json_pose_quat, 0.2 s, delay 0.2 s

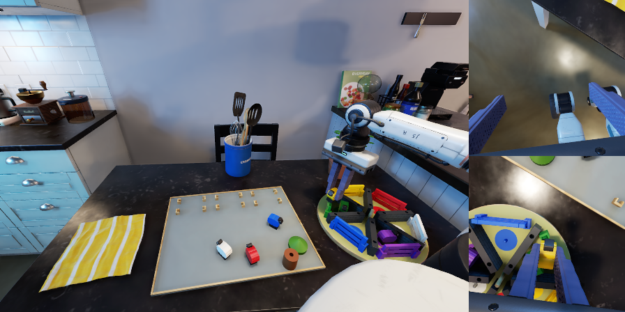R 264 -603 114, 0 1 -100, 97 -22 0, 21. L 396 194 200, 0 0 -100, 0 -100 0, 128. Base. Head -42 31. Camera 137 -60 526, 64 -57 -51, -67 -74 0
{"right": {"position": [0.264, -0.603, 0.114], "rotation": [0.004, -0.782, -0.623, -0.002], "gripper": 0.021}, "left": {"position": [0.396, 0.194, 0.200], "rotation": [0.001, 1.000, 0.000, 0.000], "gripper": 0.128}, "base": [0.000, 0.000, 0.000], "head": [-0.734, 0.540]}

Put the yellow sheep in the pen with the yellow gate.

{"right": {"position": [0.231, -0.699, 0.111], "rotation": [0.001, -0.883, -0.470, -0.001], "gripper": 0.000}}
